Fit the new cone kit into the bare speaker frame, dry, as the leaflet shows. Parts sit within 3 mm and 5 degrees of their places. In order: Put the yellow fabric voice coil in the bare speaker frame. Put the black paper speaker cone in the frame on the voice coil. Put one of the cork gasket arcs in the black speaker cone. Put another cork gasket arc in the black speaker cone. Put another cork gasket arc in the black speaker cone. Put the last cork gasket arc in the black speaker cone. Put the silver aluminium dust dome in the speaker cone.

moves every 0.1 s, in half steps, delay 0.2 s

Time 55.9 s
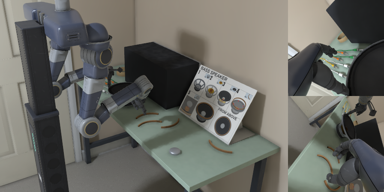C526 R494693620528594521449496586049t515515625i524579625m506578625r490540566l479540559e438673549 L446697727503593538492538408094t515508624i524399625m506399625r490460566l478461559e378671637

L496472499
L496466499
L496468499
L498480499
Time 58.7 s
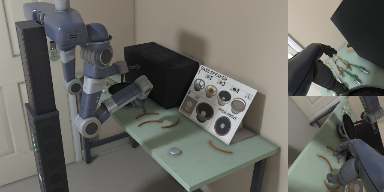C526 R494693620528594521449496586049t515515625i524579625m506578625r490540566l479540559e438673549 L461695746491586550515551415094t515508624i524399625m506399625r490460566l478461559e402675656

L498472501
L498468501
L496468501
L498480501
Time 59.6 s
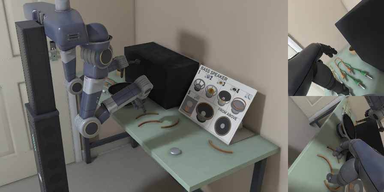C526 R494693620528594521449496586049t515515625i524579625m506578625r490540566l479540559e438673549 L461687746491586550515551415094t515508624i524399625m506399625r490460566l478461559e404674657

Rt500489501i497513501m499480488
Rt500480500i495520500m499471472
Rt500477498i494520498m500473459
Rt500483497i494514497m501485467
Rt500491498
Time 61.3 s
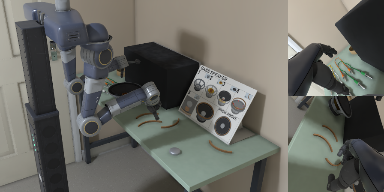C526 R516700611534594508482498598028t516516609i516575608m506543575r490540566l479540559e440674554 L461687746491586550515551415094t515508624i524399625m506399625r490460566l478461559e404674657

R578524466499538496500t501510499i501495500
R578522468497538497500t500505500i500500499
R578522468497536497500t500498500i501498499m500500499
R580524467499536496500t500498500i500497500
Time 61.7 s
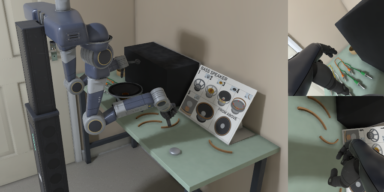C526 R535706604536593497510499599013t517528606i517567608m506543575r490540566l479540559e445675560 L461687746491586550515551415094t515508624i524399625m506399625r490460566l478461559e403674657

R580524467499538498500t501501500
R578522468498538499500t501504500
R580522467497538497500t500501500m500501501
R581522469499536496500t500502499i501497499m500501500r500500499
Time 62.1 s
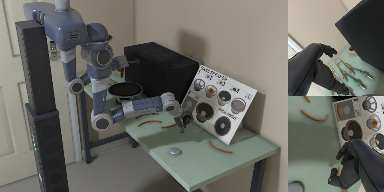C526 R553711596534593486538500592012t518527606i518564608m506543574r490540566l479540559e454675567 L461687746491586550515551415094t515508624i524399625m506399625r490460566l478461559e403674657

R581522469499536496500t500502500i500499500m500500501r500500501
R579522470497538497500t500502499i500498499m500500499r500499500
R577522470497536497500t500501500i499501500m500500501r500500501
R571520472499532498500i500501500
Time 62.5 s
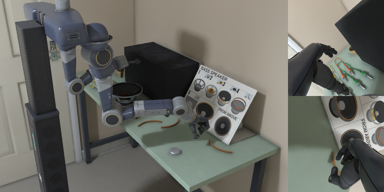C526 R571717589530592475563501578009t517530606i518563608m506543574r490540566l479540559e465672575 L461687746491586550515551415094t515508624i524399625m506399625r490460566l478461559e403674657

R556514476499526498500m500500501
R541510484499520498500
R530508488499514498500
R520504490499510498500
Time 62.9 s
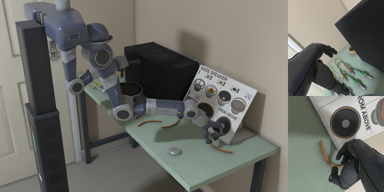C526 R584721584525592469578500563009t517530606i518564608m506543575r490540566l479540559e476668580 L461687746491586550515551415094t515508624i524399625m506399625r490460566l478461559e403674657

R511502495499506498500
hold
hold
R498500499
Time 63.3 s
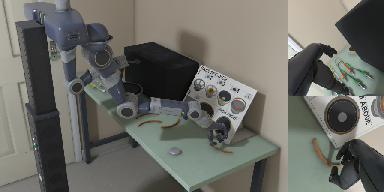C526 R588722583524592468581500559009t517530606i518564608m506543575r490540566l479540559e479667581 L461687746491586550515551415094t515508624i524399625m506399625r490460566l478461559e403674657

R498512499e504496507
R498526501
R498526501
R498520499498498501500
R498516499
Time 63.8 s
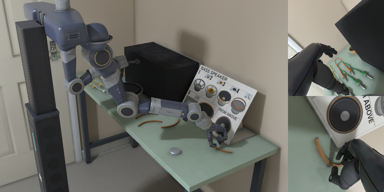C526 R587726583524592468581500559009t517530606i518564608m506543575r490540566l479540559e480666582 L461687746491586550515551415094t515508624i524399625m506399625r490460566l478461559e403674657

R498514501499500498500
R498508501
hold
hold
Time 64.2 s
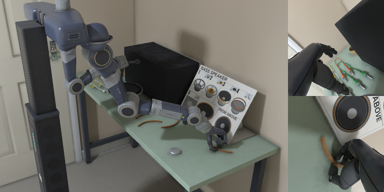C526 R588729583524591467580500560009t517530606i518564608m506543575r490540566l479540559e480666581 L461687746491586550515551415094t515508624i524399625m506399625r490460566l478461559e403674657

Rt500505500i500495500
hold
Ri500495500
Ri501495500
Ri501495500
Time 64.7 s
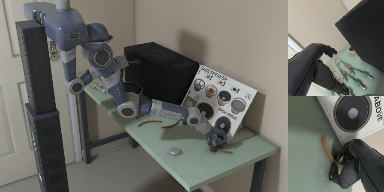C526 R588729583524591467580500560003t517534606i518560608m506543574r490540566l479540559e480666581 L461687746491586550515551415094t515508624i524399625m506399625r490460566l478461559e403674657

Rt500501500i501495500
Rt500502500i500495500
Rt500499500i500499500
Rt500501498i500498498m500500498r500500498l500500499
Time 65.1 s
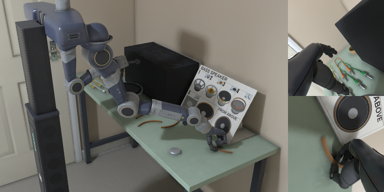C526 R588729583525591467580500560000t517535606i519555608m506543574r490540566l479540559e480666581 L461687746491586550515551415094t515508624i524399625m506399625r490460566l478461559e403674657

Rt501502498m500500497r500500497l500500497
Rt501504499i501497499m500500497r500500497
Rm500500497r500500497
Rt500502500m500500497r500500497l500501498
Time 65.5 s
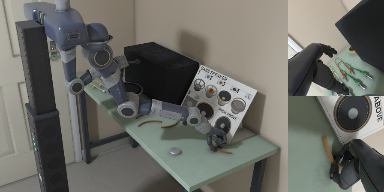C526 R587730583524591467580500560000t518535605i519554607m506543572r490540564l479540557e480666581 L461687746491586550515551415094t515508624i524399625m506399625r490460566l478461559e403674657

Rm500500497
Rr500501498
R498498499m500501498
R498496499t500503499i500497498r500501499l501500499
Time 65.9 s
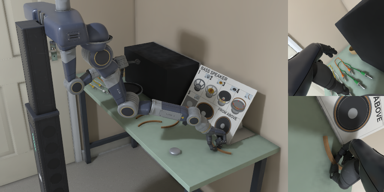C526 R588729583525591467580500560000t518536606i520554608m506543568r490540561l478541555e480666581 L461687746491586550515551415094t515508624i524399625m506399625r490460566l478461559e403674657

R499490498r500501499
R500482500m500500499
R498474501
R498466499
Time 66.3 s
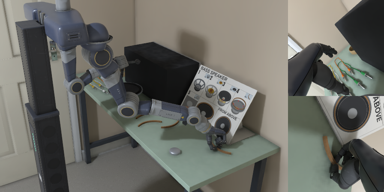C526 R588728583524591467580500560000t518536606i519554608m506544567r490542560l479541554e480666581 L461687746491586550515551415094t515508624i524399625m506399625r490460566l478461559e403674657

R499462498
R500466500
R498476501
R498488499
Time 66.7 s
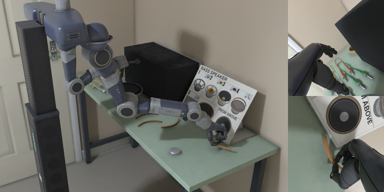C526 R588721583525591467580500560000t518536606i519554608m506544566r490542559l479541554e479667582 L461687746491586550515551415094t515508624i524399625m506399625r490460566l478461559e403674657

hold
hold
hold
B500506500
B500517500
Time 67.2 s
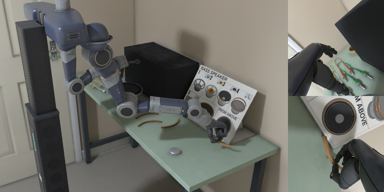C526 R587719583524591467580500560000t518536606i519554608m506544566r490542559l479541554e478667582 L461687746491586550515551415094t515508624i524399625m506399625r490460566l478461559e403674657

L497502503500500500500 B500530500
B501540500
B501549500
B501556500
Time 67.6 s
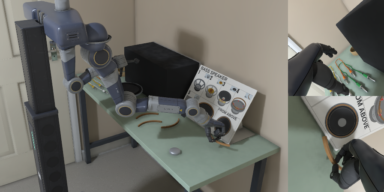C526 R583720590524591468580500560000t518536606i519554608m506544566r490542559l479541554e472667592 L457687753491586551515552416094t515508624i524399625m506399625r490460566l478461559e397674667

B500560500
R499498498 B500561500
B501561500
B501559500
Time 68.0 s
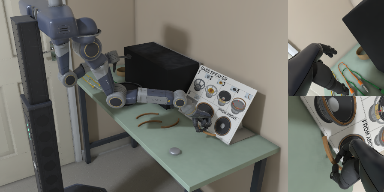C526 R570719613524591467580500560000t518536606i519554608m506544566r490542559l479541554e459667615 L444687776491586551515551416094t515508624i524399625m506399625r490460566l478461559e384674690

B500555500
B500547500
B501538500
B501528500
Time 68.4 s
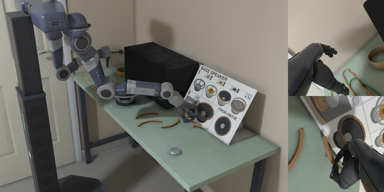C526 R557719635525591467580500560000t518536606i519554608m506544566r490542559l479541554e447667636 L431687799491586550515551415094t515508624i524399625m506399625r490460566l478461559e372674711

B500517500
hold
hold
hold
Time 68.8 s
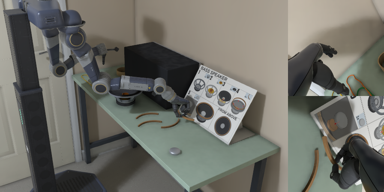C526 R552719645525591467580500560000t518536606i519554608m506544566r490542559l479541554e443667643 L425687808491586550515551415094t515508624i524399625m506399625r490460566l478461559e368674719

L498498499
hold
R495496504500500500500
hold
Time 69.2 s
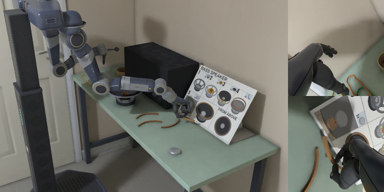C526 R552719643524591467580500560000t518536606i519554608m506544566r490542559l479541554e443667643 L426687807491586551515552416094t515508624i524399625m506399625r490460566l478461559e368674718

hold
hold
R479476508500496500500
R458454520500492500500
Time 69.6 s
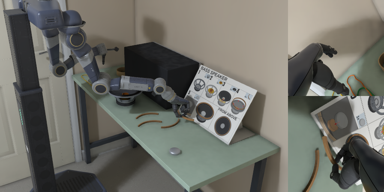C526 R552719644524591467580500560000t518536606i519554608m506544566r490542559l479541554e443667643 L425687808491586551515551416094t515508624i524399625m506399625r490460566l478461559e368674718

R438448530500488500500
R421454537500484500500
R410466542500480500500
R405476545501476502500
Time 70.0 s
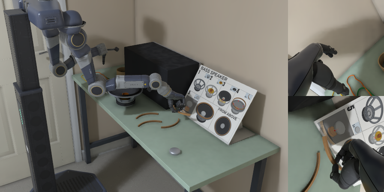C526 R542710649527591469576500565000t518536606i519554608m506544566r490542559l479541554e431671640 L426687807491586551515551416094t515508624i524399625m506399625r490460566l478461559e368674718

R403482546501476502500
R403484546501476502500
R403486546501476502500
R401486546500476500500
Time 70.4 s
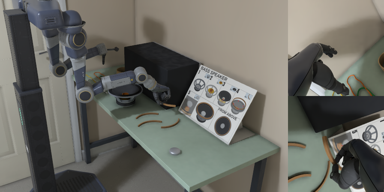C526 R521705659532591474563500578000t518536606i519554608m506544566r490542559l479541554e417675628 L426687807491586551515551416094t515508624i524399625m506399625r490460566l478461559e368674718

R401484546500474500500
R403484546501474502500
R403484546501476502500
R403484546501476502500
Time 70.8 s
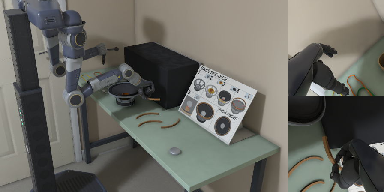C526 R499701670537591481547500589000t518536606i519554608m506544566r490542559l479541554e407674615 L425687807491586551515551416094t515508624i524399625m506399625r490460566l478461559e368674718

R405484545501476502500
R407486545500476500500
R418500540500480500500
R432514531501484502500
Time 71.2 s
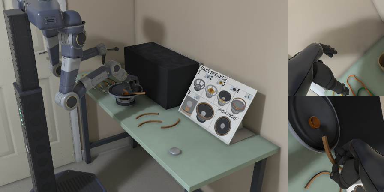C526 R478697681539591488529500596000t518536606i519554608m506544566r490542559l479541554e404672605 L425687807491586551515551416094t515508624i524399625m506399625r490460566l478461559e368674719

R452522522501490502500
R470524512
R487516506500498500500
R496506501
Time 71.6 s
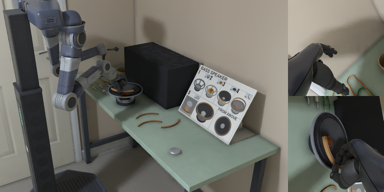C526 R465701687540591492519500598000t518536606i519554608m506544566r490542559l479541554e404670600 L425687808491586551515551416094t515508624i524399625m506399625r490460566l478461559e368674719

hold
hold
R505506495502498501500
R509512493503498503500
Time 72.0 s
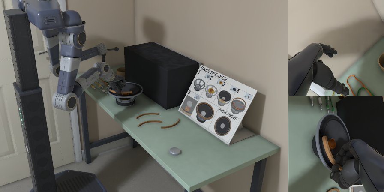C526 R464702688540591492519500598000t518536606i519554608m506544566r490542559l479541554e404670600 L426687808491586551515551416094t515508624i524399625m506399625r490460566l478461559e368674719

R507512496t499503499i501496498
R502508499
hold
R498500499
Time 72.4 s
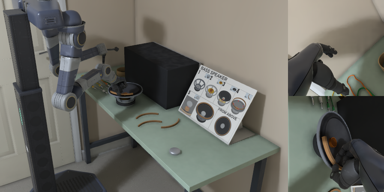C526 R465705687539592493518500598000t517536606i519554608m506544566r490542559l479541554e403670600 L426687807491586551515551416094t515508624i524399625m506399625r490460566l478461559e368674719

hold
hold
Rt500502499i500497498
Rt500501500i500499500
Rt500499500i500501500
